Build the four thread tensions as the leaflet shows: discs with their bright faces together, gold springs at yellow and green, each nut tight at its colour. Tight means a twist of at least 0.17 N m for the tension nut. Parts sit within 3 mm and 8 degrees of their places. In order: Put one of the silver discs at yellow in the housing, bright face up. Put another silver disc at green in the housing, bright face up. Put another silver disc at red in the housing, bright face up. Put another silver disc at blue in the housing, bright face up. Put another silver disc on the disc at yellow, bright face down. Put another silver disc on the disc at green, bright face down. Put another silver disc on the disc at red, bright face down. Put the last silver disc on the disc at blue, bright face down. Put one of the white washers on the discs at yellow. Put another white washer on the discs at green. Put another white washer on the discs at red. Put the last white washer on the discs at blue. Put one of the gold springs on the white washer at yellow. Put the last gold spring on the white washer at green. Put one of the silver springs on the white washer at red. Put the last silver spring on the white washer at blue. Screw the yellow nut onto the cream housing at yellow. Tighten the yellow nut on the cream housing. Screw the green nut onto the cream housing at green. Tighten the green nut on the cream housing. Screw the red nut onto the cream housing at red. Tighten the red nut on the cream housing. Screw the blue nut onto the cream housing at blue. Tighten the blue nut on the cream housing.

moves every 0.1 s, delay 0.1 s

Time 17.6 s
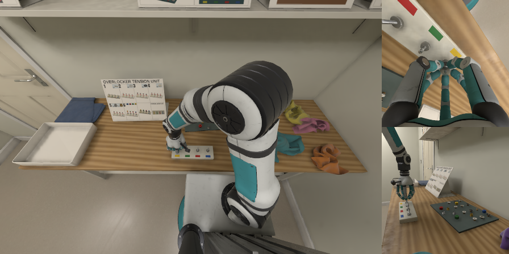C556 R478679338500600500402500518022t500481646i518493646m512515646r489515646l482494645e521536292

R500510499m498496498l503501499
R500508500
R501505500
R501502499t500503499i497501499m498497499r502497499l502500499
R501500499t500501500i499500500m499499500r501499500l501500500
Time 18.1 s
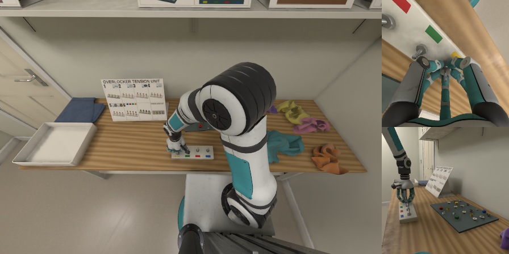C555 R474687335500600500401500517022t500481646i518493646m512515646r489515646l482494645e515541292

Rt500499500i501500500m500501500r500501500l499500500
hold
Rt500499499m501501499r499501499
Rt500499500i501500500l499500500
Rt500497500i503499500m502503500r498502500l497499500
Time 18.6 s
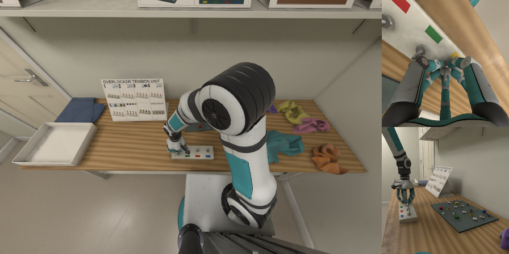C555 R474687335500600500401500517025t500479646i520493646m513516646r488517646l481493646e515541292

Rt500497500r498502500
Rt500497500i503499500m502503500r498503500l497499500
Rm501502500r498502500
Rr499502501l498500501
Rt500499501i501500501
Rl499500501
Rt500499500
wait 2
R501495499
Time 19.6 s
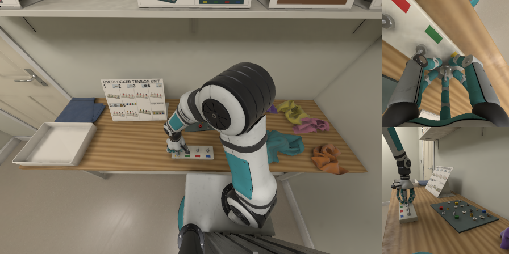C555 R474687335500600500401500517034t500474646i524492647m515520646r485520647l476492647e515541292

R501490499
R501481499
R501475499
R502476501
R503480505
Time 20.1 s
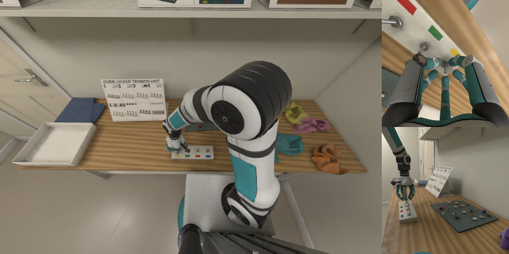C555 R475677335500600500401500517034t500474646i524492647m515520646r485520647l476492647e521537287

R507486514
R512490524500499500500
R517495534
R521498541500499500500
R522499545500498500500
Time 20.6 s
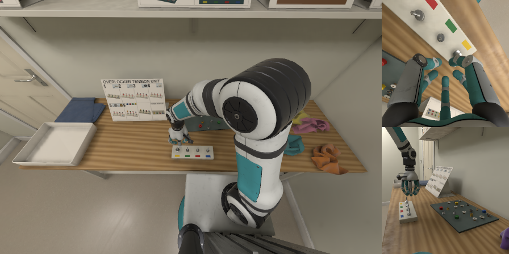C555 R484670351499600500401499517034t500474646i524492647m515520646r485520647l476492647e527535294

R523499546
R523499546501498499500
R523499546501497499500
R522499546501497500500
R522499545501498500500
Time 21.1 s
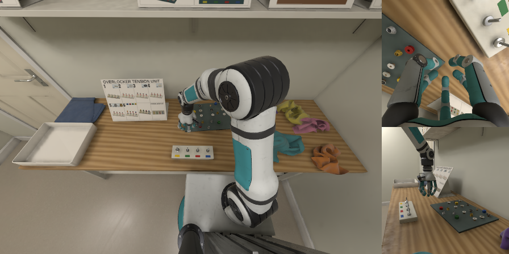C555 R492673374500600500401500511034t500474646i524492647m515520646r485520647l476492647e525544305

R523499545501498500500
R523499546501498500500
R523499546500498500500
R522499545500498500500
R522500544501498500500
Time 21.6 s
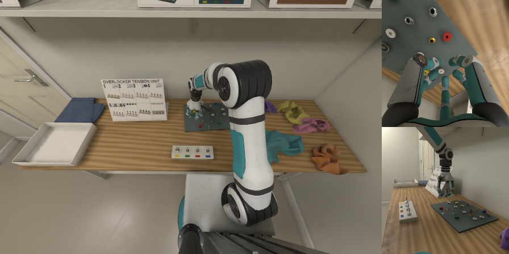C555 R504673400499600499400499507034t500474646i524492647m515520646r485520647l476492647e528554320

R521500542
R518501535501499499500
R514502527
R509503518501499500500
R506504511
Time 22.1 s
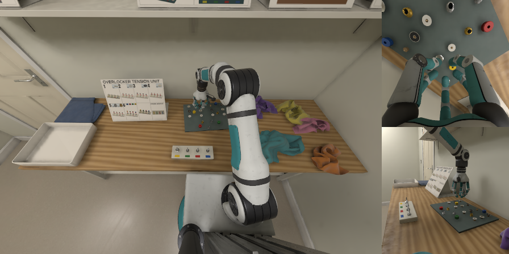C555 R513674419500600499400500504034t500474646i524492647m515520646r485520647l476492647e531566330

R504503505
R502502501
hold
R500499499
hold
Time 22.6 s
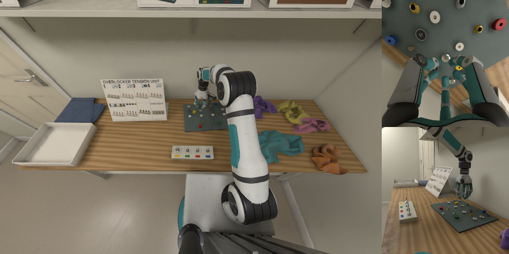C555 R514676422500600500400500504034t500474646i524492647m515520646r485520647l476492647e531567332

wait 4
R501503499
R501508498
R500515498
R500520499
R501524499
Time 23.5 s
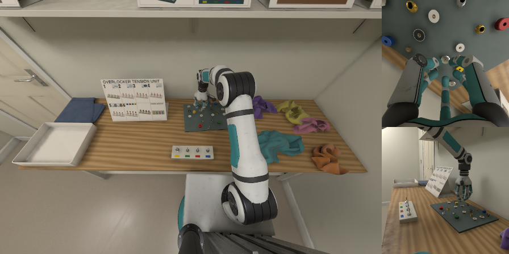C555 R514681422500600500400500504034t500474646i524492647m515520646r485520647l476492647e530570334

R501522499
R501517499
R501511499
R501506499
R501503499
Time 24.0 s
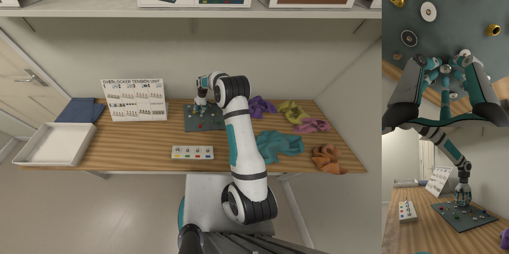C555 R514691422500600500400500504034t500474646i524492647m515520646r485520647l476492647e530574336

hold
hold
Rt500503500i496501500m498498500r502497500l503501500
Rt500504500i495502500m497497500r503496500l505501500
Rt500504500i495502500m497497500r503495500
Rt500504500m498497500l504501500
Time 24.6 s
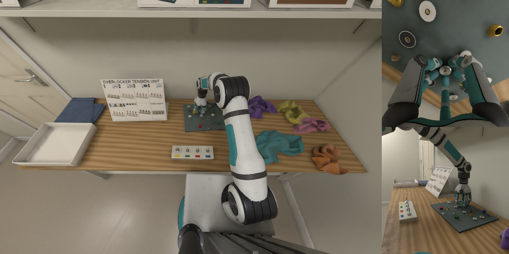C555 R514691422500600500400500504029t500477646i521493647m513518646r487518647l479493647e530575336

Rt500503499i495502498m498496498r503496498l505502498
Rt500504499i493502497m497495498r504495497l506502497
R501498499i493502497m496495498r504494497l506502497
R501497499t500504498
R501495499m497496498
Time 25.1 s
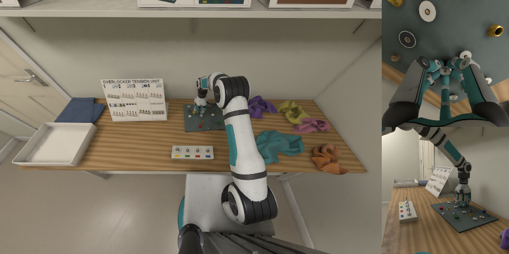C555 R514691422500600500400500504022t500480646i518494647m511515646r489515646l482494646e530574336

R501492499
R501491499
R500491499t500503499
R500493499
hold
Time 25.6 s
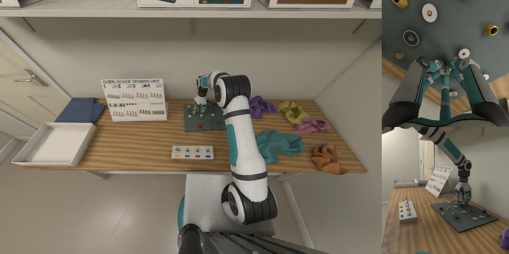C555 R514687422500600500400500504022t500481646i518494647m511515646r489515646l482494646e530572335

R501498499
hold
hold
R501494499
R501488498
R500479496
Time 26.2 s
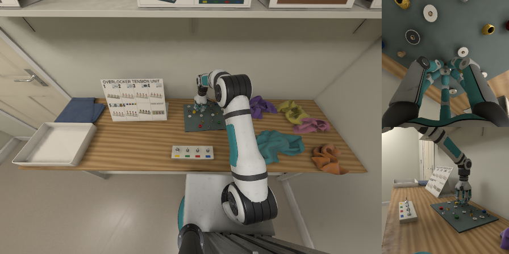C555 R514685422500600500400500504022t500481646i518494647m511515646r489515646l482494646e530571334

R499472491500501500500
R496472482
R493477472500501500500
R490486461500502500500
R488494452
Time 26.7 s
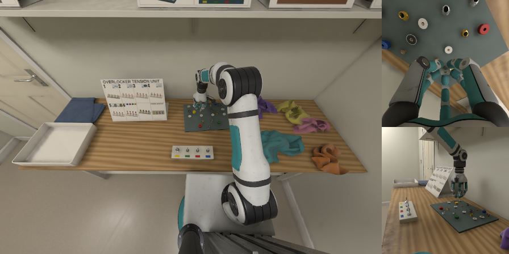C555 R511673410500600501400500506022t500481646i518494647m511515646r489515646l482494646e530558323

R487498448499502500500
R486499447
R486499447500502500500
R486499447
R486499447499502501500
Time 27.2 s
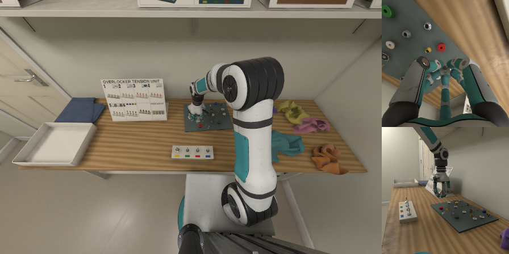C555 R503673381500600501400500509022t500481646i518494647m511515646r489515646l482494646e528544306

R487499447
R487499447499502500500
R486499446
R486499447500501500500m496496497
R487500450
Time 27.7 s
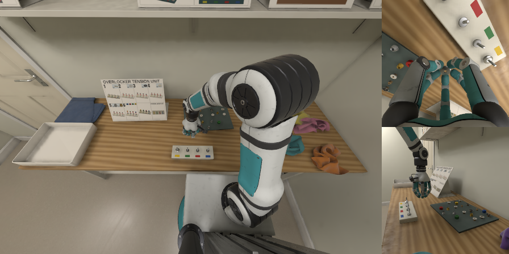C555 R495673352500600501401500513022t500481646i518494647m511515646r489515646l482494646e529536290

R490501457499501501500
R492503466
R494505476499501500500
R496505485
R499504493
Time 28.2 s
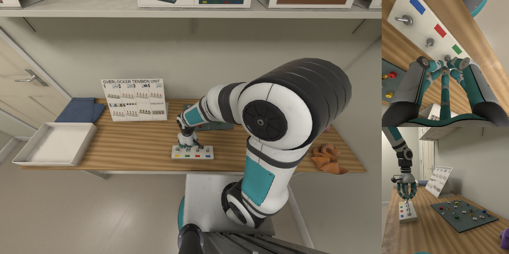C555 R494672338500600501401500515022t500481646i518494647m511515646r489515646l482494646e532531285

R501503498
hold
hold
hold
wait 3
R500501499
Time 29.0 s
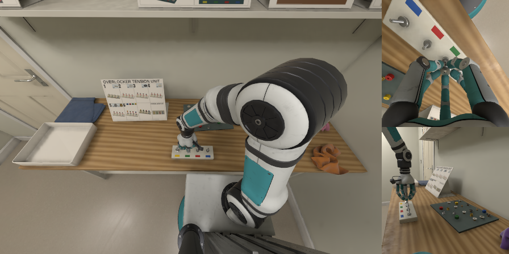C556 R494673338500600500401500515022t500481646i518494647m511515646r489515646l482494646e532531285

R500503499
R501504500
R501504500
R501504499
R501502499
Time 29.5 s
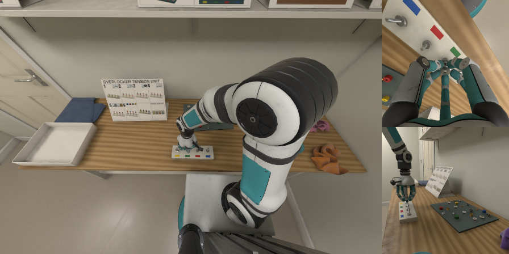C556 R494675338500600500401500515022t500481646i518494647m511515646r489515646l482494646e530532287

R501501499
R501501500
R501501500
hold
Rt500504498m498496498r503495497
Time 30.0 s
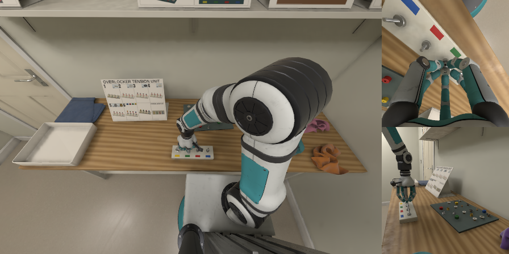C556 R494676338500600500401500515022t500481646i518494647m511515646r489515646l482494646e530532288

hold
hold
R500500499
R500502499
R501504499
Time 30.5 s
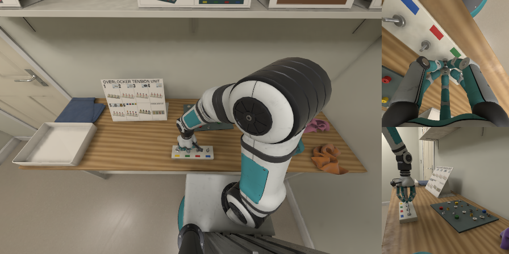C556 R494677338500600500401500515022t500481646i518494647m511515646r489515646l482494646e529532288

R501506499
R501509499
R501511499
R501511500
R501509500
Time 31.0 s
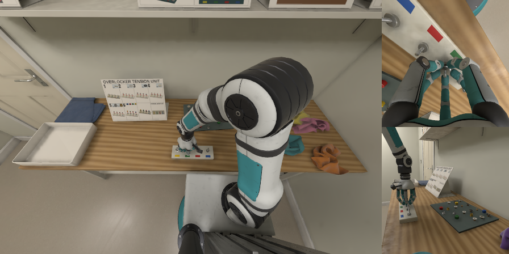C556 R494682338500600500401500515022t500481646i518494647m511515646r489515646l482494646e527534292

R501505499
R501501499t500503498i495501498m498498498r502497498l504501498
R501500499t500501499i498500499m499499499r501499499l501500499
Rt500499500i501500500m501500500r500501500l499500500
hold
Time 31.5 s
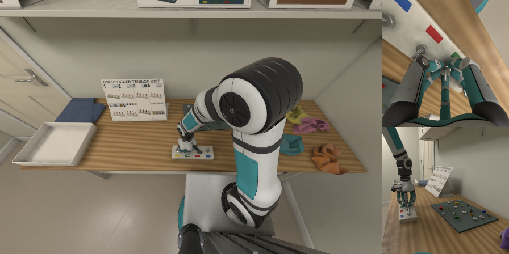C556 R494684338500600500401500515023t500480646i519493647m512516646r488516646l481493646e526535293

Rt500499500i501500500m501501500r499501500l499500500
Rt500499500i501500500
Rt500497500i503499500m502503500r498502500l497499500
Rt500497500i503499500r498503500l497499500
Rt500497500i504499500m502503500r498503500l496499500
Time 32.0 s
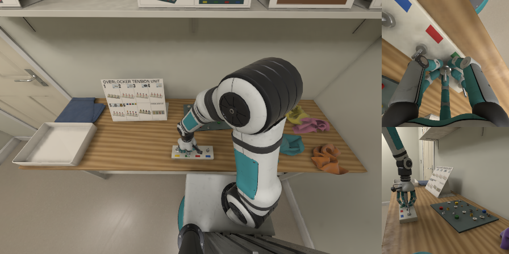C555 R490687335500600500401500514029t500477646i521493647m514518646r487518646l479493646e522538291

hold
Rr499502500
Rm500501501
Rt500499501
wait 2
R501495499
R501489499
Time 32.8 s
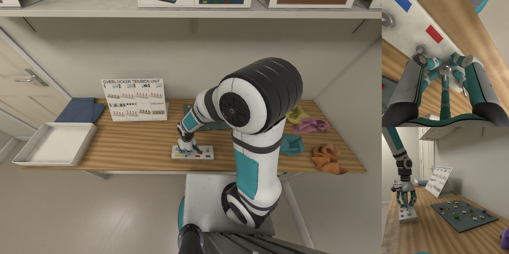C555 R490687335500600500401500514035t500474647i524492647m515520647r485521646l476492646e523538290

R501481499
R501475500
R501475502
R501480506
R501486516500499500500
